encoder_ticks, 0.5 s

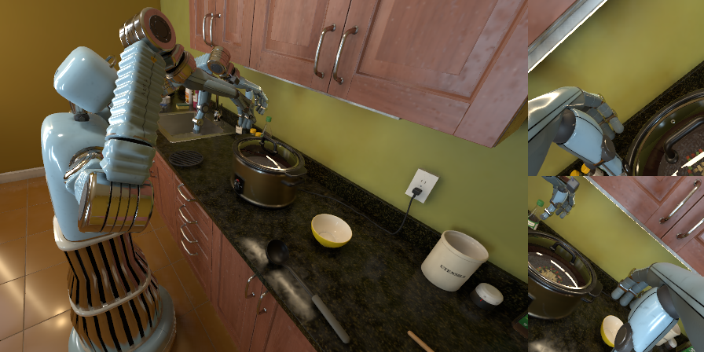R joints -52 106 124 107 105 -103 33, 324 -337 434, 0 0 -100, 100 0 0, 108, tips 16 23 126, 25 155 127, 7 155 127, -11 156 122, -28 156 103. L joints 117 31 -60 68 63 -92 59, 630 -66 359, -1 0 -100, -100 0 1, 73, tips 16 -42 128, 25 -131 127, 6 -131 127, -11 -131 122, -28 -134 106. Torso joints 372. Camera 25 -849 652, 58 63 -52, 78 -61 13
1460,3253,3456,3267,3247,875,2426,108,16,23,126,25,155,127,7,155,127,-11,156,122,-28,156,103,3380,2398,1367,2825,2769,1000,2722,73,16,-42,128,25,-131,127,6,-131,127,-11,-131,122,-28,-134,106,372

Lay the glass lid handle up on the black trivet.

1461,3254,3457,3267,3247,875,2427,108,16,23,126,25,155,127,7,155,127,-11,156,122,-28,156,103,3387,2217,1337,2593,2714,1097,2695,41,16,-61,127,25,-117,127,6,-117,127,-11,-117,122,-28,-120,106,372
